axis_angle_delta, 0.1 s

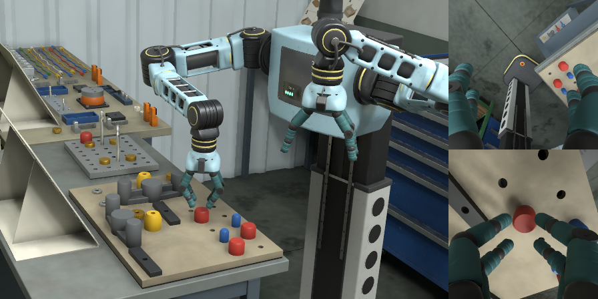R 405 -59 76, 0 0 -100, -70 72 0, 25, tips 18 -21 131, 19 21 131, -19 21 131, -19 -21 131. L 433 318 334, 0 0 -100, 57 -82 0, 112, tips 19 66 131, 19 -66 131, -19 -66 131, -19 66 131. Base. Camera 1522 1199 831, -64 -68 -35, -74 67 5

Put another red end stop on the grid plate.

right position: -0.3 0.0 -2.4; gripper: 2.9; thumb: 0.0 -0.2 0.0; index: 0.0 0.2 0.0; middle: 0.0 0.2 0.0; ring: 0.0 -0.3 0.0
base: 0.0 0.0 0.0
